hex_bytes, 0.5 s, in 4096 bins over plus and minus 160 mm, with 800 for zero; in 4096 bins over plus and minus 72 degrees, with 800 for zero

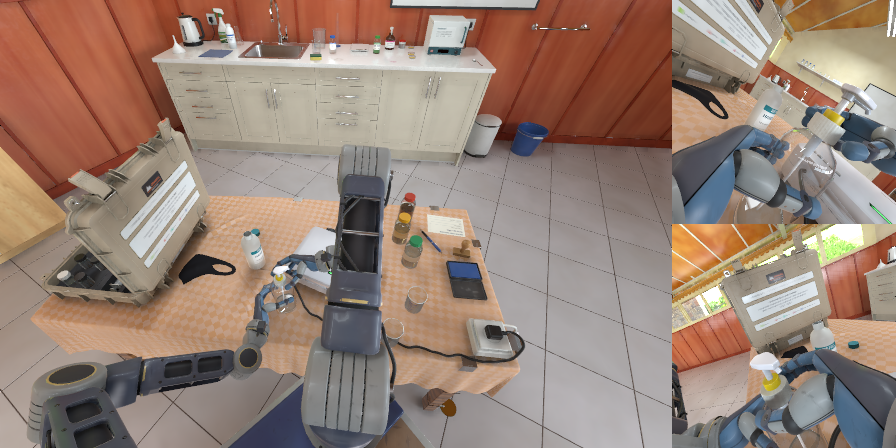R -158 681 434, -66 33 -67, -71 0 70, 47, tips 12 9 105, 20 69 106, 5 69 105, -8 34 55. L -166 746 435, 72 10 68, 69 0 -73, 64, tips 13 3 105, 18 -76 108, 4 -72 106, -10 -73 103. Camera 829, 0 72 70, 100 0 0

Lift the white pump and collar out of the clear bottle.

7FB7E28045188059038BA7FE8488018007BE8008017978018008008008008007FE80080080062E800800800800800800800800800800800800
